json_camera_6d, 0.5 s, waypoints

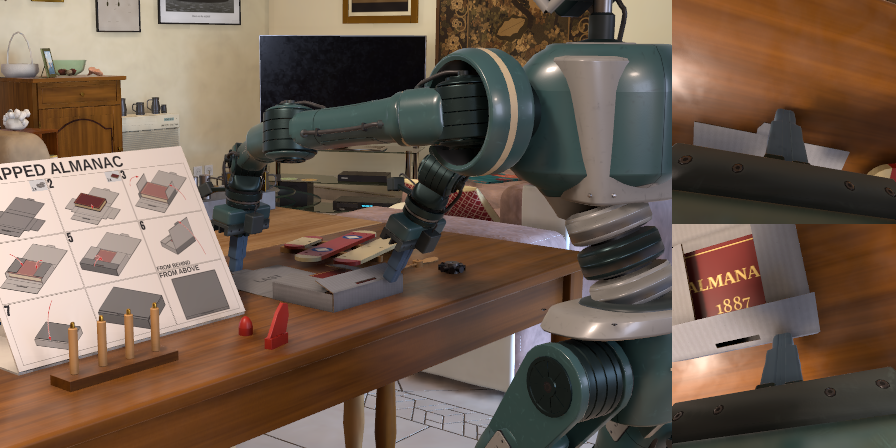R 97 86 1807, -36 81 46, 65 -13 75, 0. L -192 79 1991, -13 95 28, 65 -13 75, 0. Base. Camera 445, 0 -98 -18
{"right": {"position": [0.097, 0.086, 1.807], "rotation": [-0.666, -0.569, 0.482, 0.652, -0.131, 0.747], "gripper": 0.000}, "left": {"position": [-0.192, 0.079, 1.991], "rotation": [-0.752, -0.282, 0.596, 0.645, -0.132, 0.753], "gripper": 0.000}, "base": [0.000, 0.000, 0.000]}

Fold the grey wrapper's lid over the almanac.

{"right": {"position": [0.096, 0.095, 1.810], "rotation": [-0.672, -0.557, 0.489, 0.653, -0.132, 0.746], "gripper": 0.001}, "left": {"position": [-0.186, 0.080, 1.985], "rotation": [-0.753, -0.279, 0.596, 0.645, -0.132, 0.753], "gripper": 0.000}, "base": [0.000, 0.000, 0.000]}
